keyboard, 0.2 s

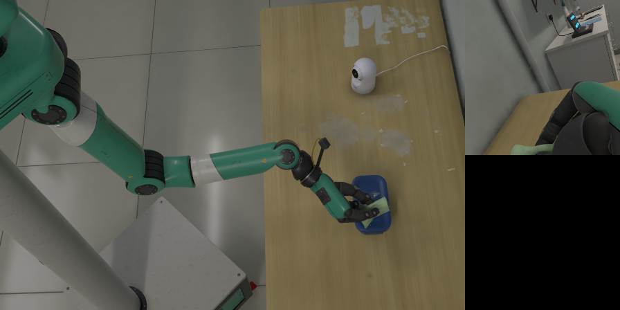R 173 1530 667, 82 57 6, 7 1 -100, 0, tips 23 50 151, 26 72 154, 9 56 78. Camera 2396, -11 87 48, 99 13 0

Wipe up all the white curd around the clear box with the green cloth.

> d2 s12 e6
